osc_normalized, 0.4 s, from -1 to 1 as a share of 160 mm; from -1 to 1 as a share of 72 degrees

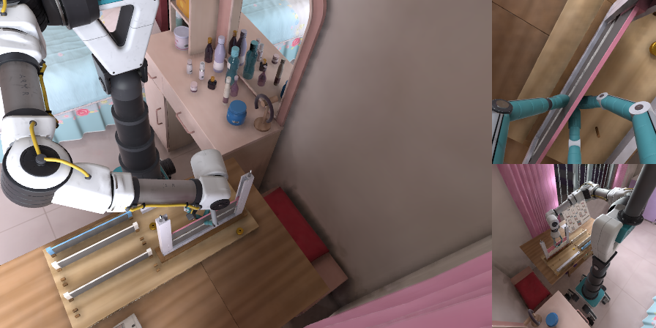R 459 27 124, 1 0 -100, -100 1 -1, 6, tips 0 -12 200, 7 5 198, -6 5 199. Base. Camera 804 -234 1109, -38 41 -83, 56 82 15

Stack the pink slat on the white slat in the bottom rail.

[-0.003, 0.003, -0.040, 0.000, 0.000, 0.000, 0.89, 0.000, -0.106, 0.033, 0.029, 0.071, 0.021, -0.022, 0.072, 0.016, 0.000, 0.000, 0.000]
